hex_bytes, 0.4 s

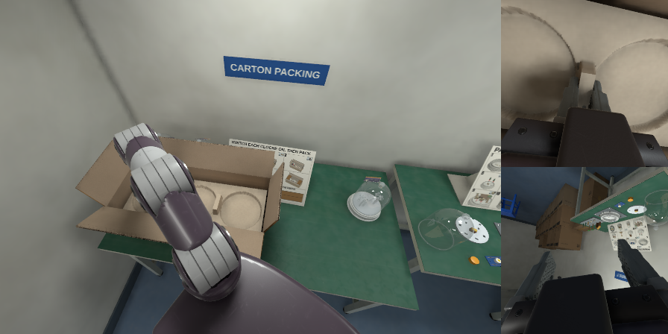R 556 569 -134, 79 57 23, -45 29 84, 94. L -336 840 500, 3 99 14, 99 -1 -17, 20. Base. Head 35 52. Camera 1046, 0 79 61, 100 0 0

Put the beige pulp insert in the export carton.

80080080080080080000075B7F1C5E800800800FFF800800800800800
